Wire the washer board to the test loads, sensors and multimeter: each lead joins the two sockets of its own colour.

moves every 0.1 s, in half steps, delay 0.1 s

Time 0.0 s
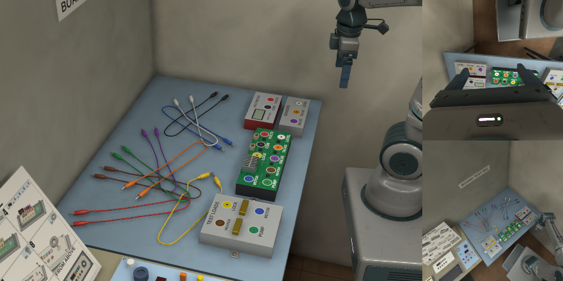C536 R597687594500600500491500400110e640603522

hold
R500496500
R500486500e500486500
R500474500e500470500
R500462500e500460500
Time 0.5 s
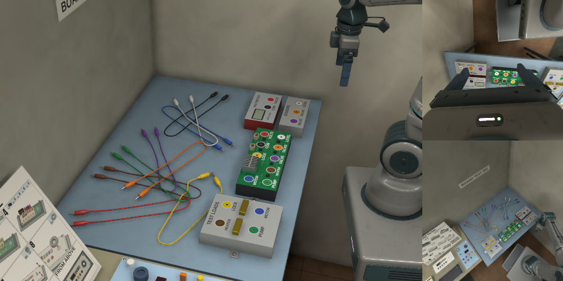C536 R597684594500600500491500400110e640602522

R500452500e502458498
R500446500e502458498
R500454500e500458500
R500460500e500458500
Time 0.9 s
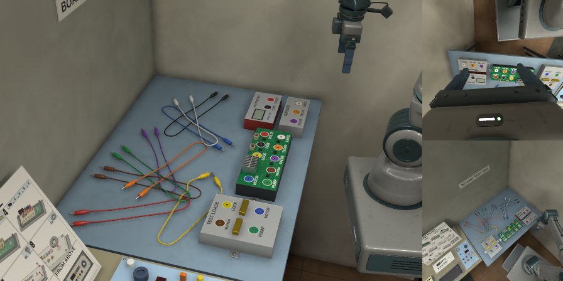C536 R597674594500600500491500400110e641593522

R500456500e500458500
R500456500e500458500
R500458500e500458500
R500460500e500458500
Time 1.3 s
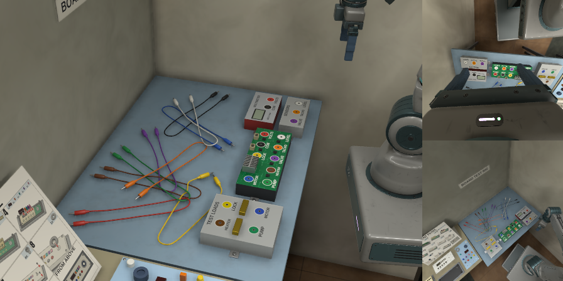C536 R597665594500600500491500400110e641584522

R500460500e500458500
R500460500e498458500
R500460500e498458500
R500460500e500458502
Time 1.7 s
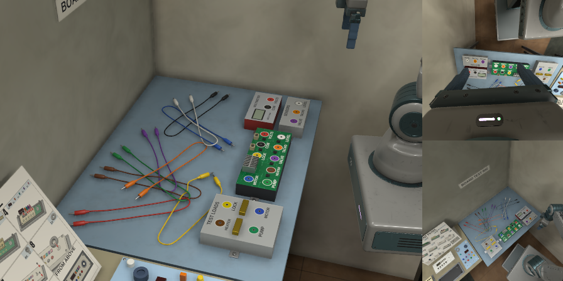C536 R597656594500600500491500400110e641575522

R500466500e498458502
R500478500e495466503
hold
hold
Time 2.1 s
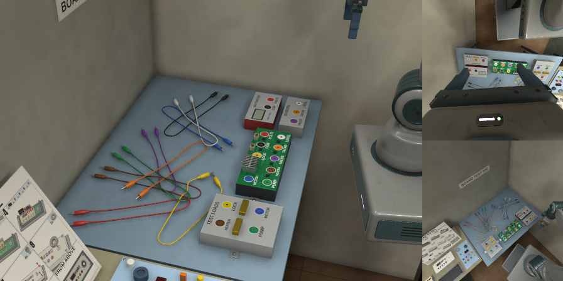C536 R597650594500600500491500400110e640566522

hold
hold
hold
R473508502500500498460
R442516504499500496460
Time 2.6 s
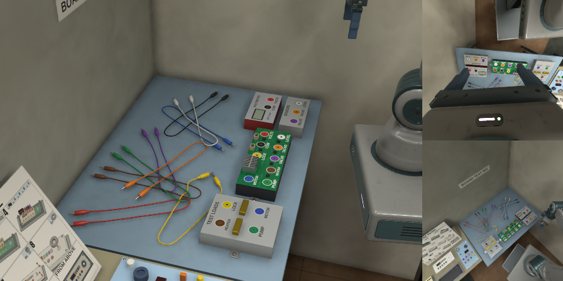C536 R597650594500600500491500400110e640566522

R414526508499500494460
R404530507500500492463
R400530507500500492500
R398530506500500492500
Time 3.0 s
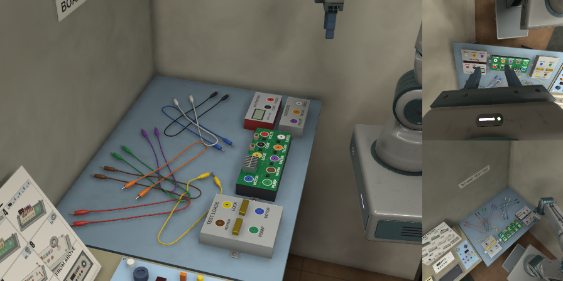C536 R581655595505600499491500400040e625565528

R400534498500500492500
R403536487500500492500
R411536466500500492500
R419536447498500491500
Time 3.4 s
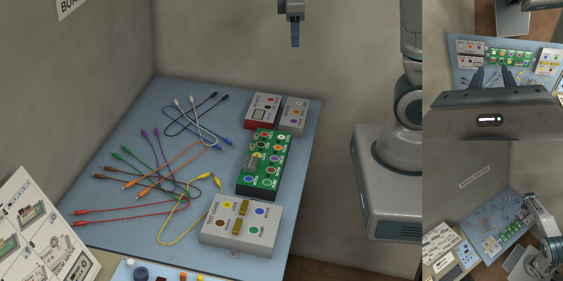C536 R560662595512599499491500400040e604568533

R434536430498500491500
R444536420500500492500
R450538411500500492500
R455538408500500492500
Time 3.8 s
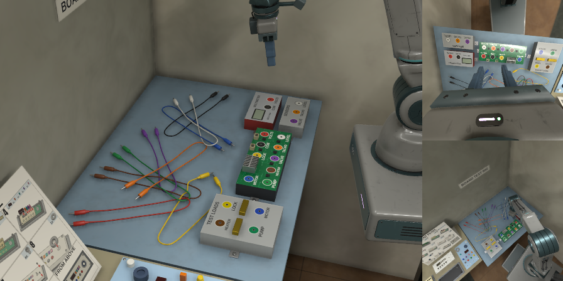C536 R545670581519598498490500400040e592571532

R463538408498500491500
R474536404498500491500
R483536402498500491500
R491536400498500491500
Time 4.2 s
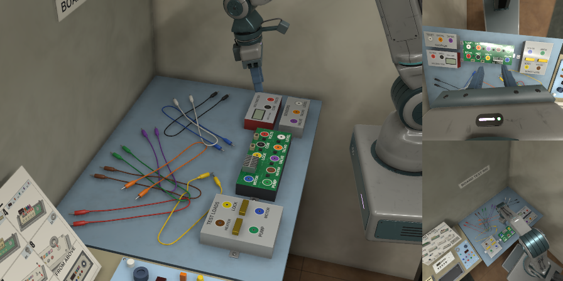C536 R536678561525597498490500400040e586573527

R496536399500500492500
R499536403500500492500e478510462
R498532416499500494500
R499524432499500496500
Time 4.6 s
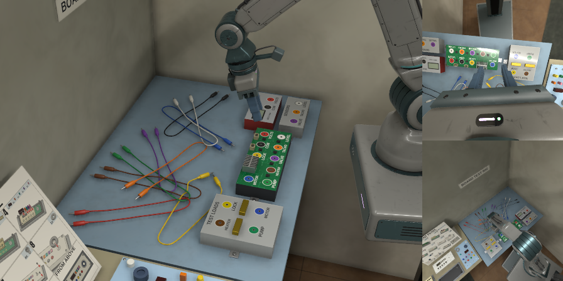C536 R535686540532595498491501400040e581575520

R500512461498500498500
R501504488
hold
hold
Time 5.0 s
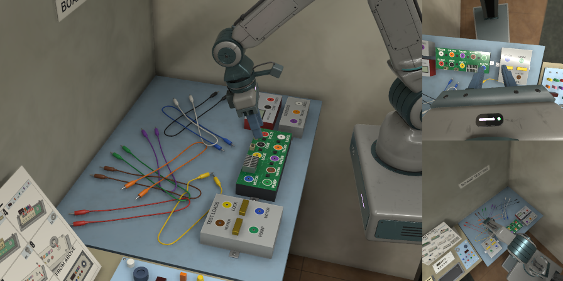C536 R535690530534594497491501400040e579576516

hold
hold
B502500495
B506500480
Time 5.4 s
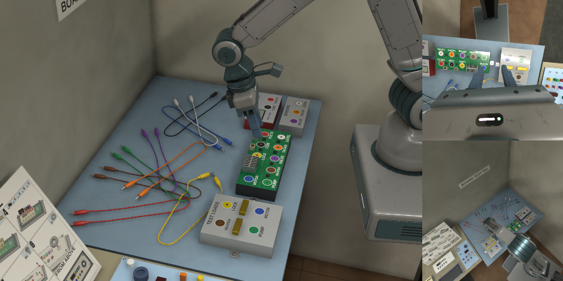C536 R535690531534594497491500400040e579576516

B512500461
B516499448
B517499447
R500500502 B514499459
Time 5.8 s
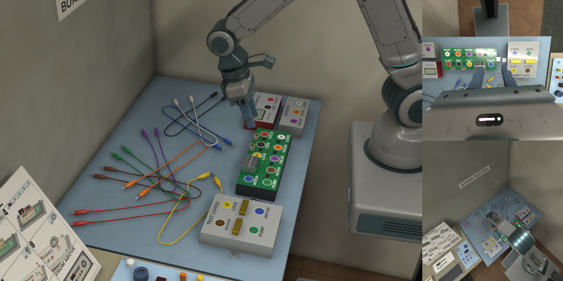C536 R531690543533594493479500402040e575576523

B507500479
hold
R503498495
hold
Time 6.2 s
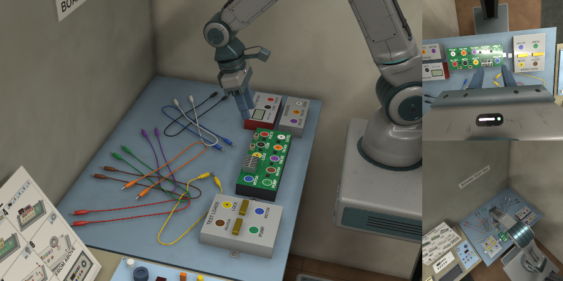C536 R530690550533594491473500404040e571576529

hold
R500500502
hold
hold
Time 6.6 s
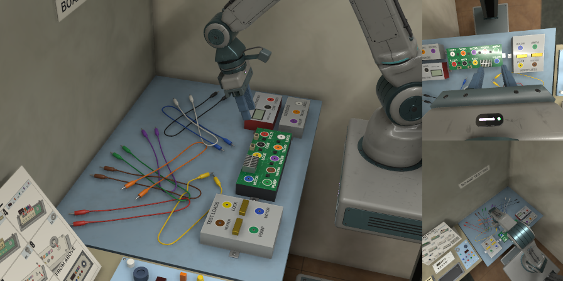C536 R530690549533594491474500404040e572576528

R495518521498504498483
R492536543497508493500
R486552562495516487500
R484558570494522482500
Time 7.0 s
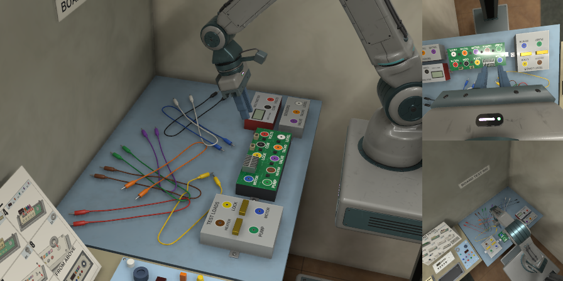C536 R529695555536593489470500405023e567579530

R483562576492526480500
R485562579490526479500
R485564577490526479500
R486564575488526479500
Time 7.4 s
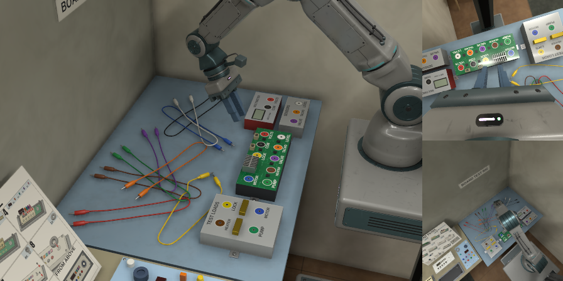C536 R526708572546585475452500412023e549595542

R485562577488526481500
R483562576487526483500
R486564575487526483500
R487566569485524484500
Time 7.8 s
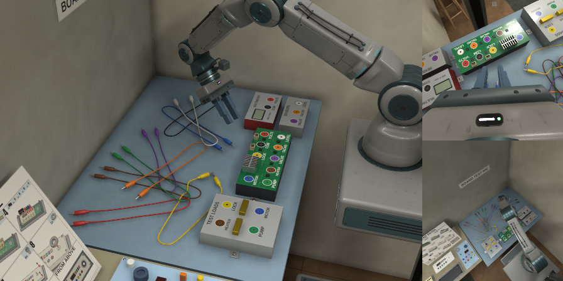C536 R522721588551575458436500423023e538618560

R487568559487522487500
R490568543488520489500
R493560521491514494500
R498548508
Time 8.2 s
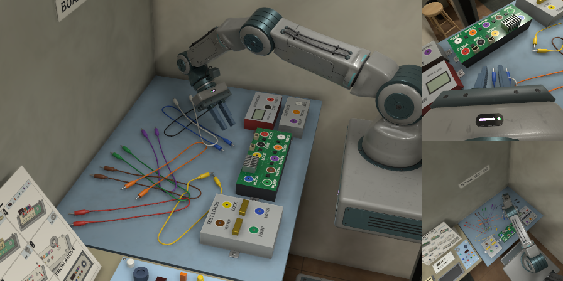C536 R520736599550565443425500434023e538645577

R498528500
hold
hold
hold
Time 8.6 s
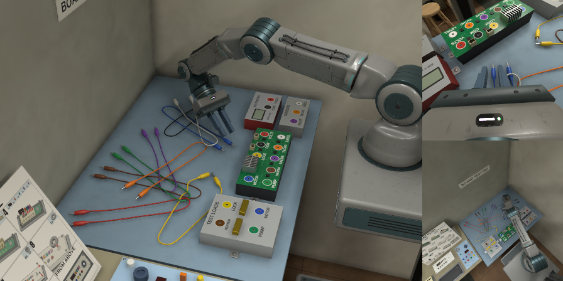C536 R520741600550564442424500435023e538653579

hold
R502522500
R502540498
R502538498500498498500
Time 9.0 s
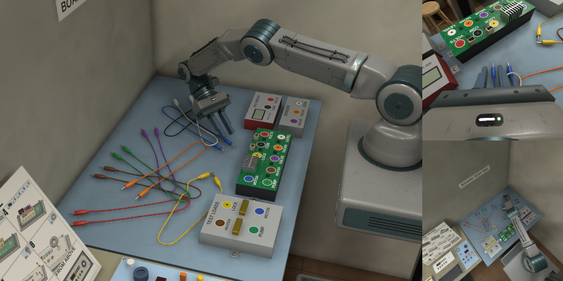C536 R520744599550564442424500435023e538654580

R500522498
R500510498
hold
hold
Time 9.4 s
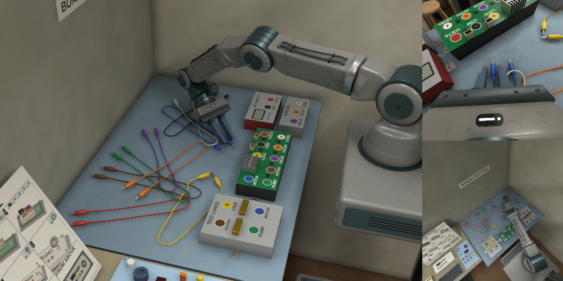C536 R520748599551564442425500434023e538659580

R500504498500500500477
hold
R502504500
hold
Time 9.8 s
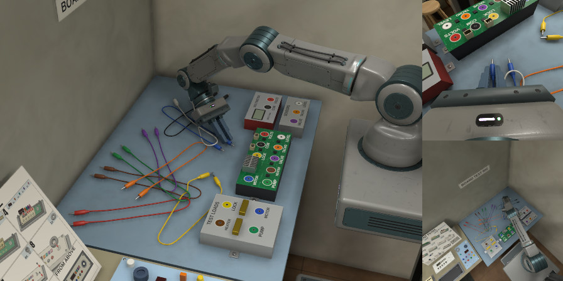C536 R520748599551564442425500434010e538659580

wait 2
R504478501507504506500
R504454501512508511500
R501440494519512516500e498382471
R499446485525516518500
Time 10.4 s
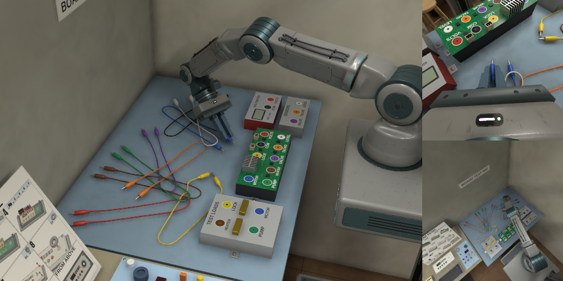C536 R520743599546568444423500436010e538649579

R495452476529518519500
R495458468529518519500
R494466464529518519500
R491472459529518517500
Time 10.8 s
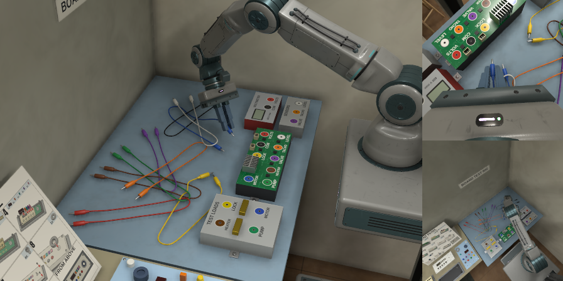C536 R520733595529584454415500447010e540624569

R491476457531516515500
R491480457531518515500
R491482455531518515500
R492482453532518513500
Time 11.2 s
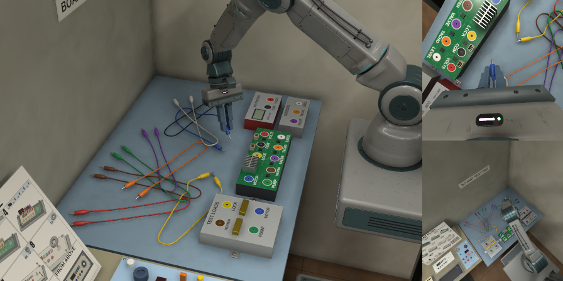C536 R518728586513595472409500458010e544606554

R494484452532518511500
R499486451533518509500
R501486451533516509500
R505486450533516509500
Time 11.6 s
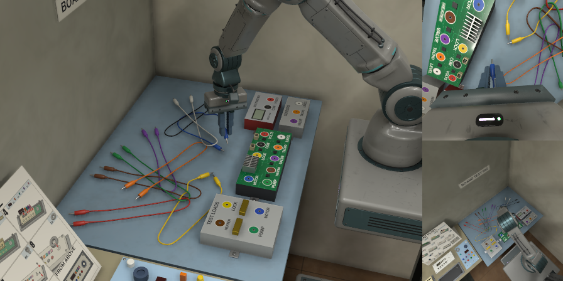C536 R517724575502600494404500471010e548595538

R509488449533518507500
R516490448534518505500
R521494449534518503500
R525494450534518503500
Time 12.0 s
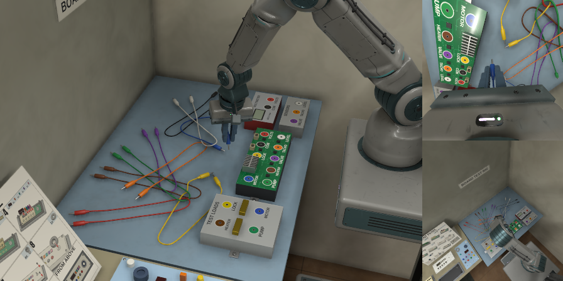C536 R519721565497598519401500484010e552591515

R527496453536518502500
R530498456536518502500
R532500456535516500500
R532504458533516499500e554610340
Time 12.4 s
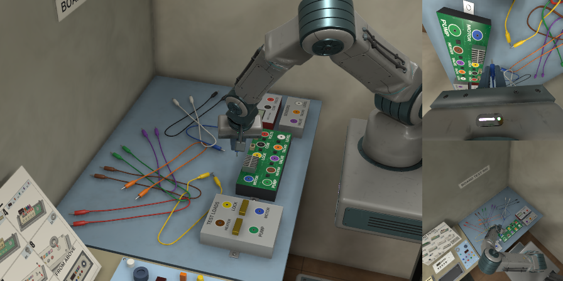C536 R524720555499590544400501497010e557601481

R534516458531516499500e558620359
R532528458527514498500
R522540474
R510546490504502499500
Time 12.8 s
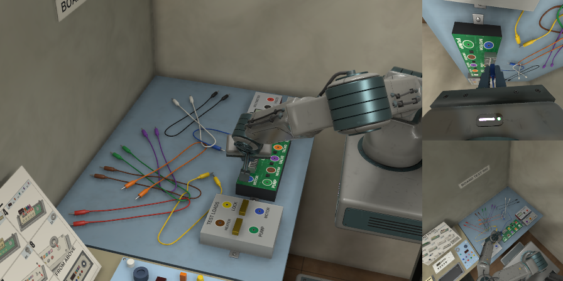C536 R531723546506578563400500509010e569625452

R502532500
hold
hold
hold
